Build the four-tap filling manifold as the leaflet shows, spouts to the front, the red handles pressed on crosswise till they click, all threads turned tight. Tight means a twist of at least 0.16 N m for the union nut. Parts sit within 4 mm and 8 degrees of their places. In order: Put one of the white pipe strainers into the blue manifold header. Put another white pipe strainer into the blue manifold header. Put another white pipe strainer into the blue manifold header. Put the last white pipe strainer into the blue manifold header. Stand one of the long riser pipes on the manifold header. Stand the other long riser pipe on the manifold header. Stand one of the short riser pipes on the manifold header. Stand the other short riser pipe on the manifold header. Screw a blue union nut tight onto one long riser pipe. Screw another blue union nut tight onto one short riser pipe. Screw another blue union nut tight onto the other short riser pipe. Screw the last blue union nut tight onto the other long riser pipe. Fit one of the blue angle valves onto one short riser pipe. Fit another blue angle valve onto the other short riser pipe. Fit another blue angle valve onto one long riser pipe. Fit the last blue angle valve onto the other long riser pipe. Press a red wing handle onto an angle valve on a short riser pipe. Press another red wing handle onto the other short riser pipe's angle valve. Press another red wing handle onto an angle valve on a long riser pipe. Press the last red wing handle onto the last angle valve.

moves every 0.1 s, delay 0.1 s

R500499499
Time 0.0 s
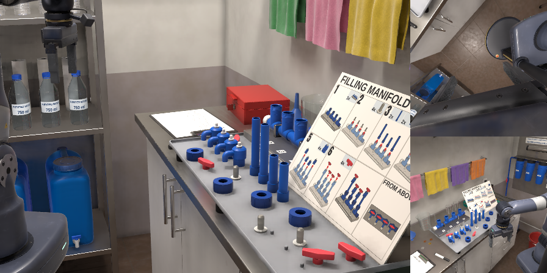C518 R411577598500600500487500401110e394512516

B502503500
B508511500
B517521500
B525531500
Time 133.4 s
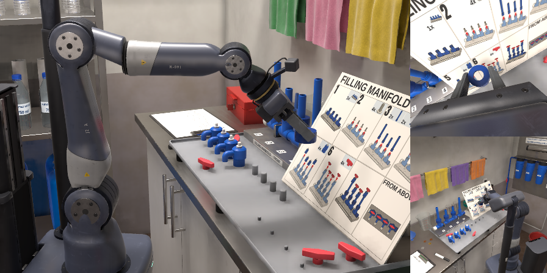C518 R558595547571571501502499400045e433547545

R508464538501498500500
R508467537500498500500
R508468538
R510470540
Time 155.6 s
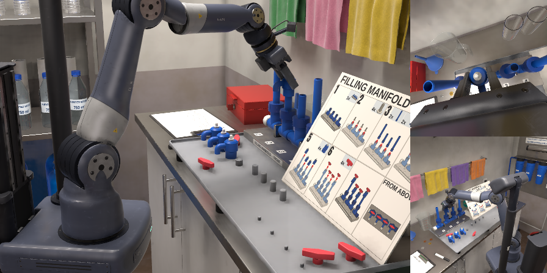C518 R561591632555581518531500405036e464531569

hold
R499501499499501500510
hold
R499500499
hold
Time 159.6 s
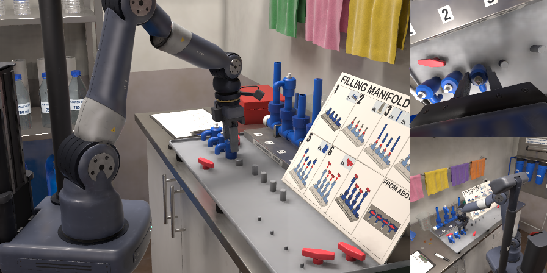C518 R519630612508600502530499405037e458528565

R510463499
R519460499
R525459499
R526459499
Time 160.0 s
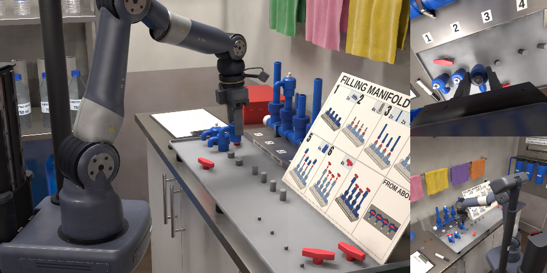C518 R524615612508600502530499405037e457527562

R527458500
R527459500
R529461500
R532462500
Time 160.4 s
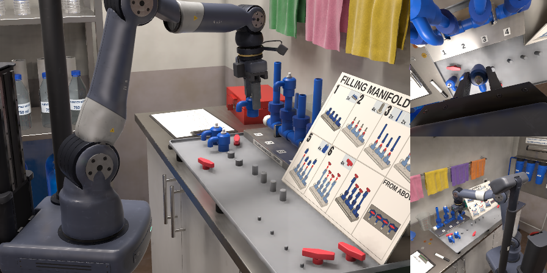C518 R536597612508600502530499405037e463529564

R536467500
R539473500
R541482499501500500500
R541491499
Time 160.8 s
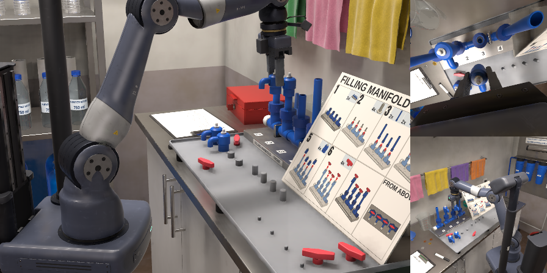C518 R552583613508600502530499405037e477537570

R534501499
R524507499
R512505498
R504502498
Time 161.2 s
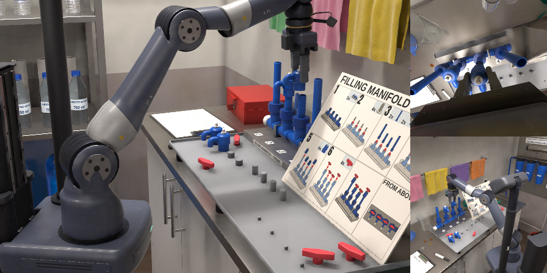C518 R565584612507600502530500405037e488545573

hold
hold
R497502500
R497505500500499500500
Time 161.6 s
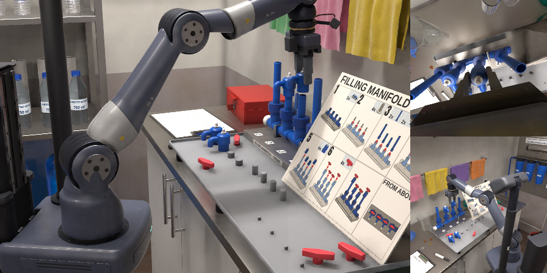C518 R566585612508600502530500405037e488545573

R499506500
R501507499
R500508499
R498509499
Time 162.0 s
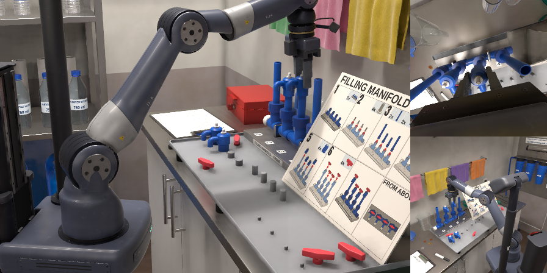C518 R566588612508600502531500405037e487545572

R498509499
R499508499
R499505499
hold
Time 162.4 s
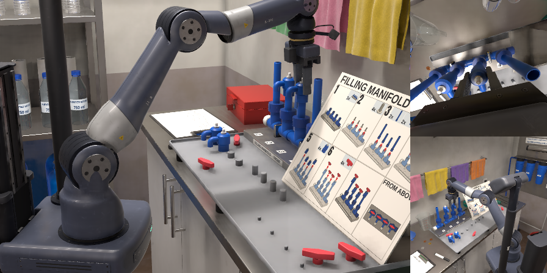C518 R566592612508600502531500405037e487544572

hold
R499501499500500500510
hold
hold
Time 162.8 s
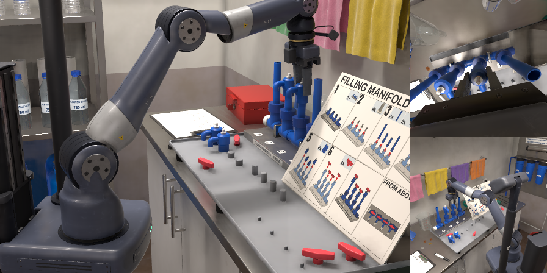C518 R566592612508600502531500405043e487544572

hold
R497496499
R492483497
R485472495
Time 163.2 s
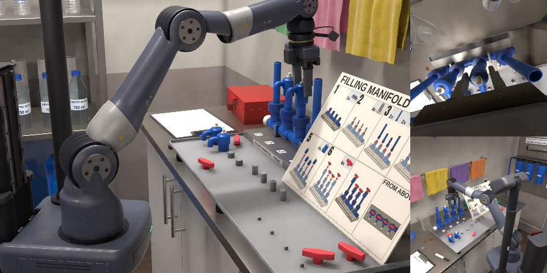C518 R565591612508600502531500405047e486543572

R472476498501500498500
R460488503502500496500
R453499506502500494500
R454508508502500492500
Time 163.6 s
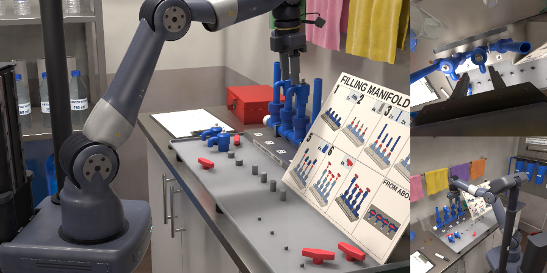C518 R552584613512599504531500405047e470533567

R456516510503500491500
R459521510504501490500
R463525511504501490500
R466530512503500490500
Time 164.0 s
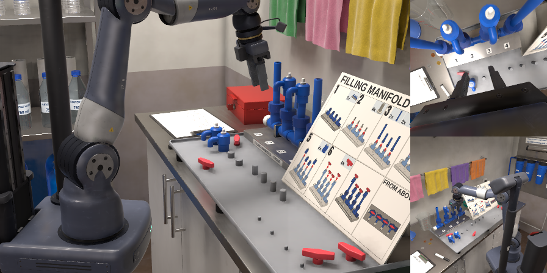C518 R534592618527596508530500405047e451525560

R469534512503500491500
R471535512503500492500
R472534511502500494500
R473534510501500497500
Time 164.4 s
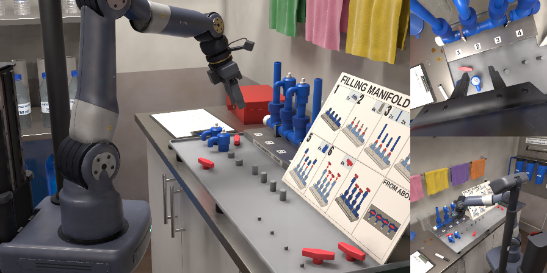C518 R521606624539591511530499405047e445524558

R479530507
R486523504
R492512501
R497503500
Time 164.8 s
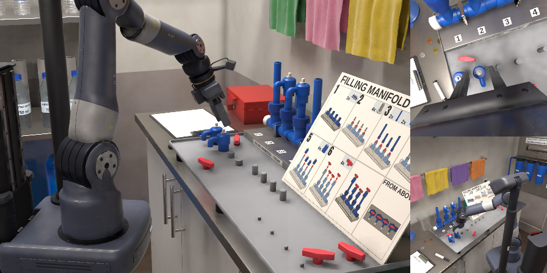C518 R513618627541591512530499405047e445525560

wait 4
R500500499
hold
hold
hold
R502510499
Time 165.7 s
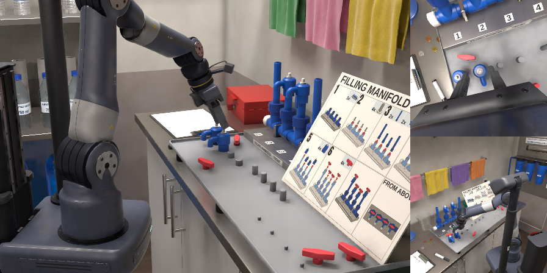C518 R513619627541591512530499405047e445525560

R504521499
R505524500
R504521500
R502516499
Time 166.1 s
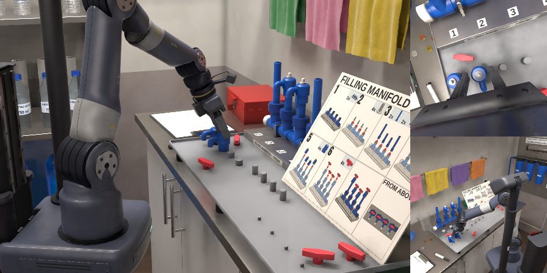C518 R515628628540591512530499405047e450526565

R501510499
R501504499
R500501499
hold
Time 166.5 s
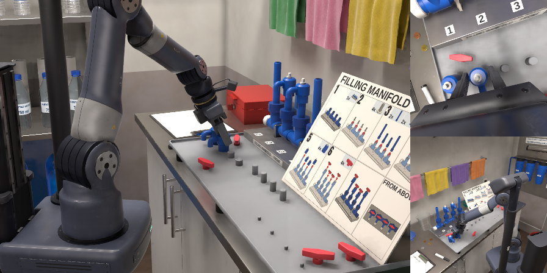C518 R515631628540591512530499405047e451527567

hold
R500499499500500499460
R500499499500500499460
R500499499500500500460
R500499499500500500462
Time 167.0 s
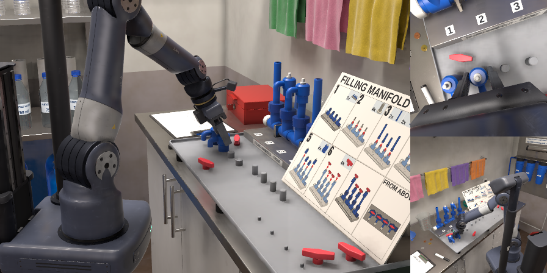C518 R515631628541590512530499405037e451527567

R500497499
R499486499
R500473499501500501500
R505462502
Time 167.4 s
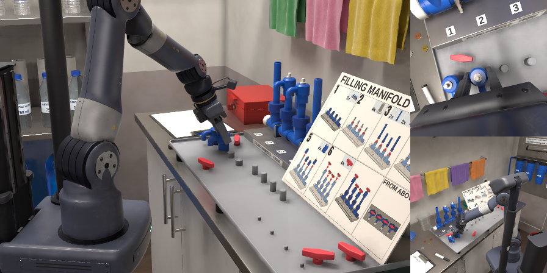C518 R515627628541590512530499405037e449526564

R511456505500500500500
R514454508
R516454508
R517454509
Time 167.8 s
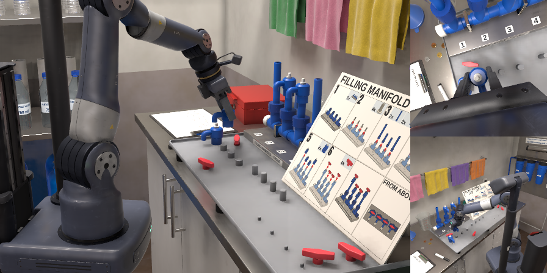C518 R520608630541591512530499405037e447525561

R518454510
R520455511
R521457510
R522458512
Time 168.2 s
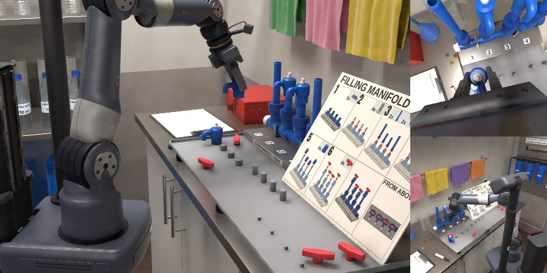C518 R528589635540591512530499405037e451526564

R525458513
R528463514
R530467516
R533476519501500500500
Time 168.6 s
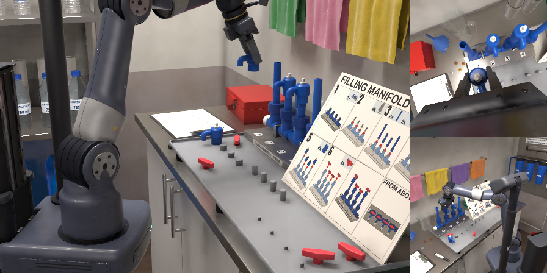C518 R539572641540591512530499405037e461531574

R535486520
R529499517
R521506514
R510505507
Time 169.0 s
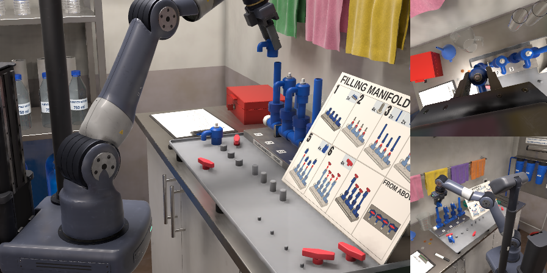C518 R553568649540591512530500405037e474542585

hold
hold
hold
hold
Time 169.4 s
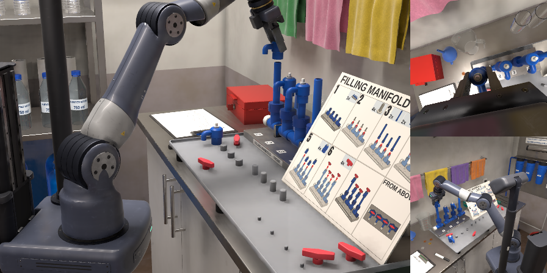C518 R555569650540591513530500405037e474543586

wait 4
R498502499
R497506499
R499506500
R501505499
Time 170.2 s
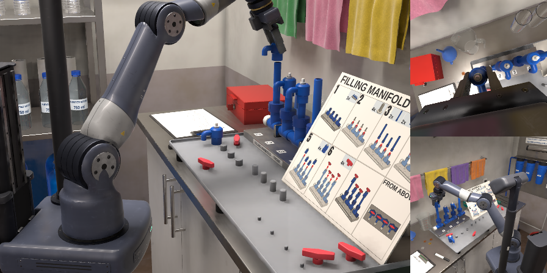C518 R554571650540591513530500405037e474542585

R501507499
R499509499
R498510499
R499510499
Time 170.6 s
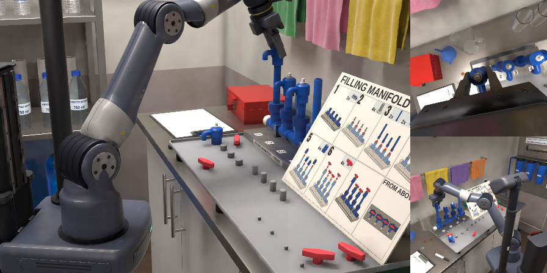C518 R555575651540591513530500405037e473541584

hold
R499501498
hold
hold
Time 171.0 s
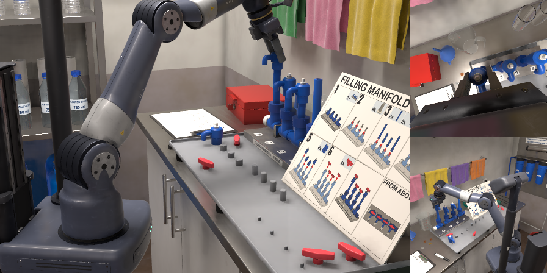C518 R554577650541590513530500405037e472540584

hold
R499500499499500500510
hold
hold
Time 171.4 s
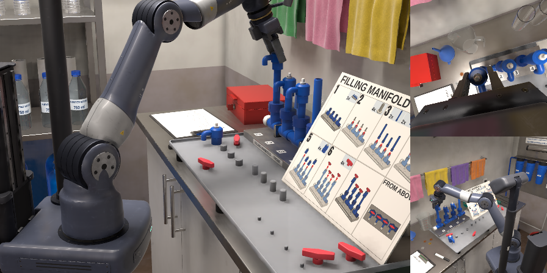C518 R554577651541591512530499405047e473541584

hold
R497492498501500500500
R490478496
R480475493
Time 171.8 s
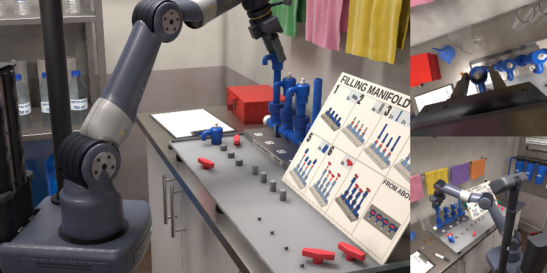C518 R553573650541591513530500405047e472540583

R468492490
R461510488500500501500
R459521486500500502500
R462529488499500504500
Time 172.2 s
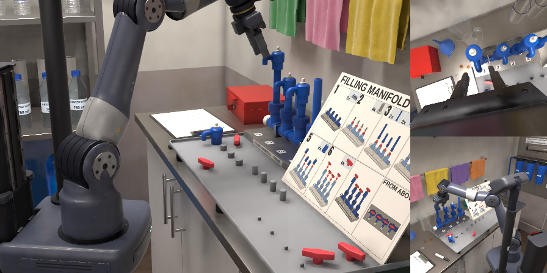C518 R538575646540591513530500405047e460531575

R463535489498500506500
R467537491497500507500
R470540493497500507500
R473541495498500506500
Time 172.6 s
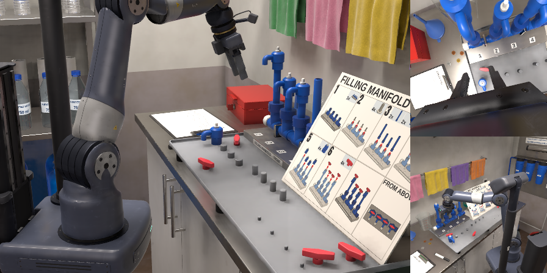C518 R523592642531595509530499405047e454528570

R473541497498500506500
R474541497
R477539498499500502500
R481534498500500501500
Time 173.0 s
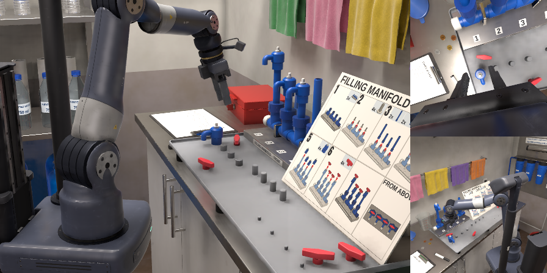C518 R513609642526596507530499404047e452528571

R485529499
R491520499
R496508499
hold
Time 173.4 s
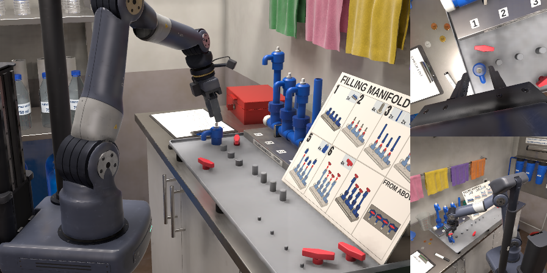C518 R508619642526596507530499404047e452528572

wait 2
R500500499
R500501499
R501510499
R503520500500499500500
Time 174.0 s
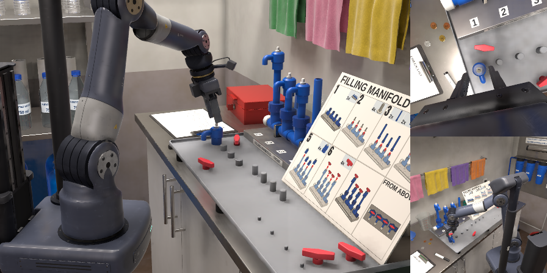C518 R508619642526596507530500405047e452529573

R503524500
R502521500
R501516499
R501511499
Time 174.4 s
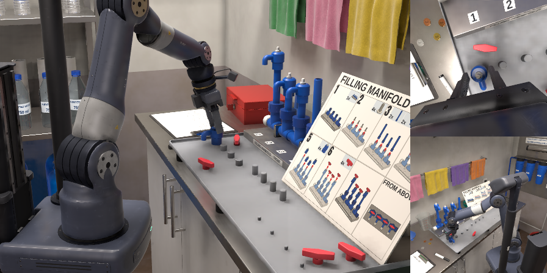C518 R510629642525596507531499405047e455531576

R501506499
hold
hold
R499499499
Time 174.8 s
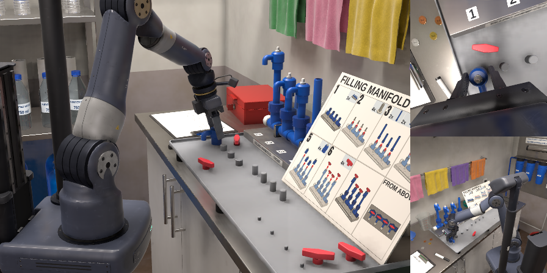C518 R510631642525596507531499405047e455531577

R499499499500500500460
R499499499500500500460
R500499499500500500460
R500499499501500500490
R500498499501500500490
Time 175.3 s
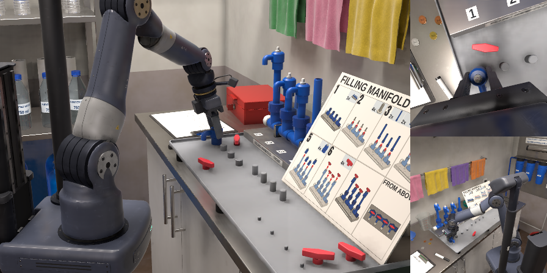C518 R510631642525596507531499405037e455531577

R500487499500500500490
R501474499
R509463492
R520458484
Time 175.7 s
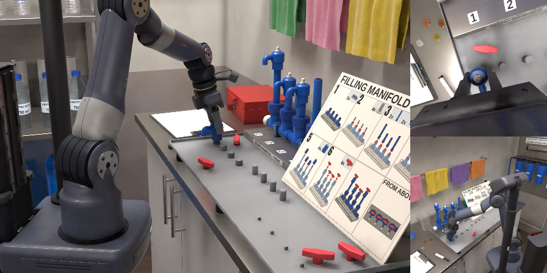C518 R511624642525596508531500405037e453529573

R527457479
R529458477
R530459476
R530460476
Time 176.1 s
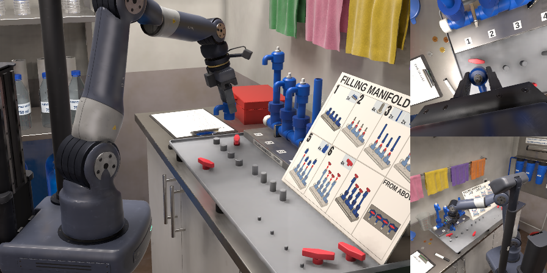C518 R522606633525596508531500405037e453527566

R531460476
R531462475
R532463474
R533463474
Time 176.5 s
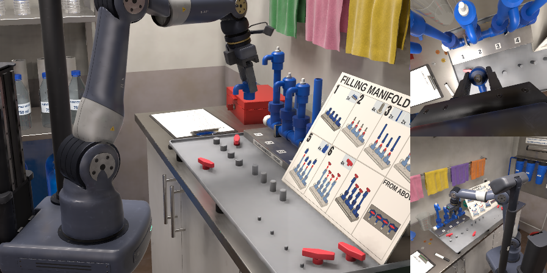C518 R535589622525596508531500405037e457527563

R534464473
R535466471
R537471470
R539476470500501500500
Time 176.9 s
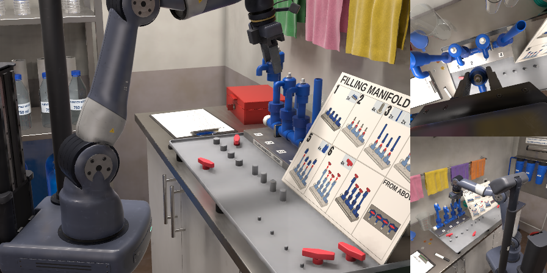C518 R550574610525597508531500405037e466530563

R540483469
R540490468
R533499474500500500500
R524505480
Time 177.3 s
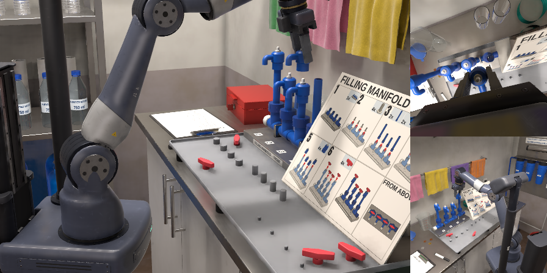C518 R567568597524597508530500405037e479536562

R513504489
hold
hold
hold
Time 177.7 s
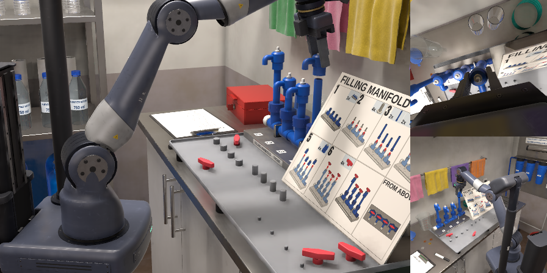C518 R573569593524597508530500405037e482538562

R497504499
R496507498500499500500
R498507499
R501505499
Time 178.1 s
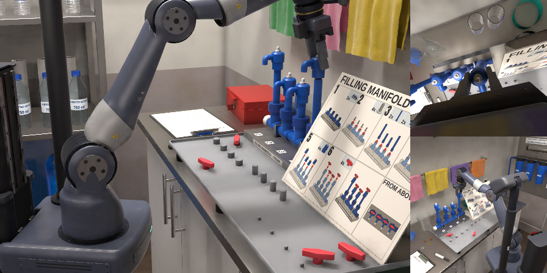C518 R572572593524597508531500405037e481537561

R500508499
R498509499
R498509499
R498509499
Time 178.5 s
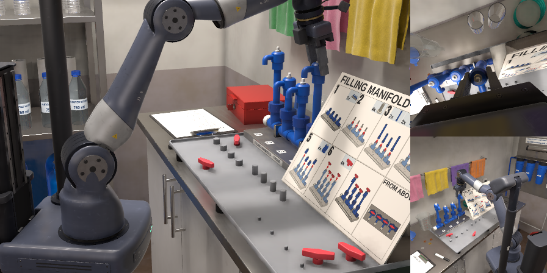C518 R572575593524597508531500405037e480536561

hold
R498502499
hold
hold
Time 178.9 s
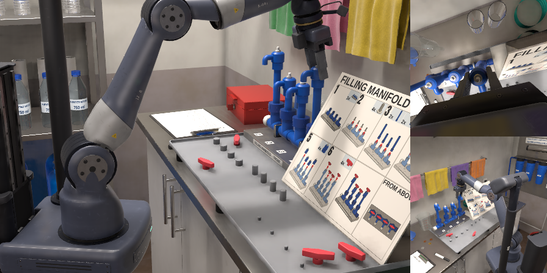C518 R572577593525597508531500405037e479536561

R499502499501500500533
hold
hold
hold
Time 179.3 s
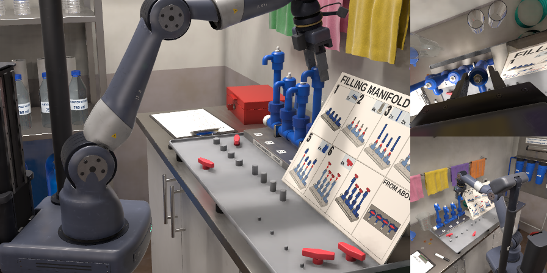C518 R572578593525596508531500405055e479536561

hold
hold
R498497499
R493485497
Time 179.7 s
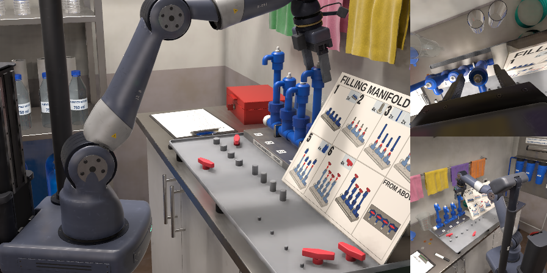C518 R572578593525596508531500405070e479536561

R486471496499500500500
R474474505499503499500
R463487516500506499500
R457499522501509498500
